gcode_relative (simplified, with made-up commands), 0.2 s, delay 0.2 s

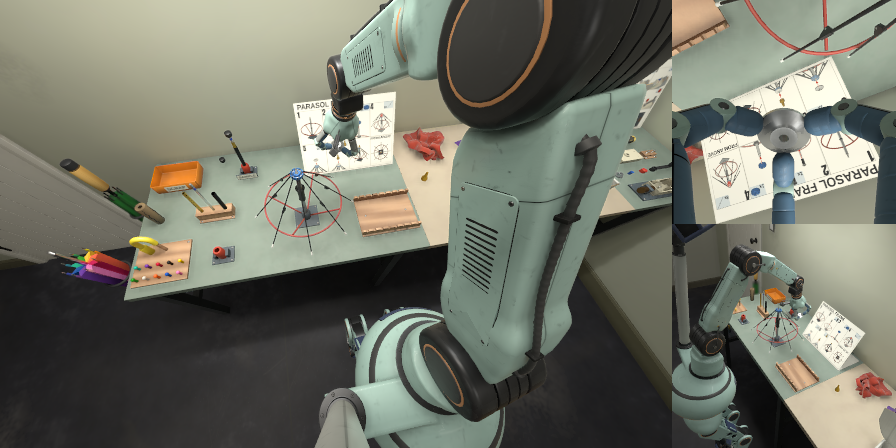R 546 100 281, 28 4 -96, 76 60 25, 35, tips 0 -26 132, 22 12 132, -22 12 132. Base. Camera 34 198 774, 45 -8 -89, -18 -98 0

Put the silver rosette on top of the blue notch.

G91 G1 X-25.5 Y46.2 Z9.6 A-1.5 B5.6 C0.2 S20.0
